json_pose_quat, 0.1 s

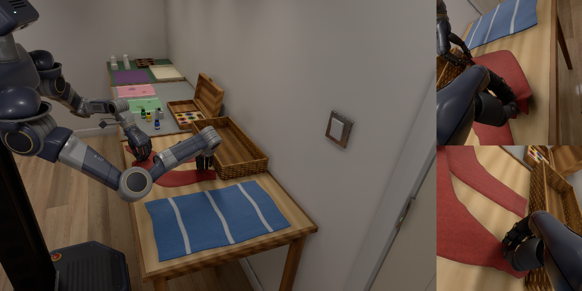R 598 -86 821, -1 0 -100, 20 98 0, 0, tips 16 43 122, 21 58 125, 4 57 124, -12 54 122, -27 55 109. L 375 68 823, 2 -3 -100, -52 85 -3, 0, tips 16 -42 122, 20 -56 125, 4 -56 124, -12 -52 122, -27 -54 109. Base. Camera 280 -1014 1507, 34 80 -50, 93 -37 4
{"right": {"position": [0.598, -0.086, 0.821], "rotation": [0.003, -0.099, -0.995, 0.000], "gripper": 0.000, "thumb": [0.016, 0.043, 0.122], "index": [0.021, 0.058, 0.125], "middle": [0.004, 0.057, 0.124], "ring": [-0.012, 0.054, 0.122], "little": [-0.027, 0.055, 0.109]}, "left": {"position": [0.375, 0.068, 0.823], "rotation": [0.003, -0.270, 0.963, -0.017], "gripper": 0.000, "thumb": [0.016, -0.042, 0.122], "index": [0.020, -0.056, 0.125], "middle": [0.004, -0.056, 0.124], "ring": [-0.012, -0.052, 0.122], "little": [-0.027, -0.054, 0.109]}, "base": [0.000, 0.000, 0.000]}

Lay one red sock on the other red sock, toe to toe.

{"right": {"position": [0.598, -0.067, 0.826], "rotation": [0.001, -0.101, -0.995, -0.001], "thumb": [0.016, 0.052, 0.118], "index": [0.020, 0.049, 0.122], "middle": [0.004, 0.055, 0.123], "ring": [-0.012, 0.053, 0.122], "little": [-0.027, 0.056, 0.109]}, "left": {"position": [0.376, 0.086, 0.827], "rotation": [0.003, -0.269, 0.963, -0.017], "thumb": [0.017, -0.052, 0.118], "index": [0.020, -0.048, 0.122], "middle": [0.004, -0.054, 0.123]}}
